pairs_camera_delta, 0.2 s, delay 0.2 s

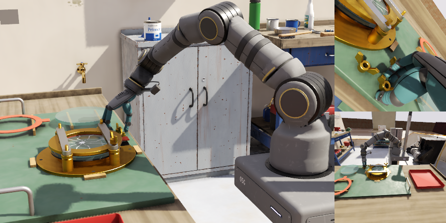R -141 49 1403, 1 96 29, -96 10 -28, 30, tips 13 18 105, 18 60 105, 3 60 106. Base. Camera 476, -1 -96 -29

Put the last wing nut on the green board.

position x=+1 y=-72 z=-39 rotation rx=+0.0 ry=-0.7 rz=-0.2 thumb thumb_x=+0 thumb_y=+0 thumb_z=+0 index index_x=+0 index_y=+0 index_z=+0 middle middle_x=+0 middle_y=+0 middle_z=+0 | base forward=+0 left=+0 turn_left=+0.0
